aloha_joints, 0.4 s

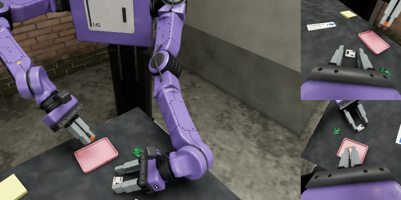R joints 94 18 72 74 112 45 -49, 598 75 73, 14 65 -75, 98 -21 0, 9. L joints 61 -3 -125 34 -27 124 -146, 674 190 18, 17 -89 -42, -98 -18 0, 44. Torso joints 702. Camera 1002 345 577, -76 -16 -63, -20 98 -1
[1.060, -0.049, -2.184, 0.595, -0.476, 2.158, -2.552, 0.47, 1.644, 0.306, 1.258, 1.285, 1.956, 0.783, -0.864, 0.09, 0.702]

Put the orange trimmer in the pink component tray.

[1.052, -0.068, -2.227, 0.685, -0.500, 2.250, -2.562, 0.47, 1.665, 0.257, 1.221, 1.247, 1.934, 0.826, -0.842, 0.00, 0.702]
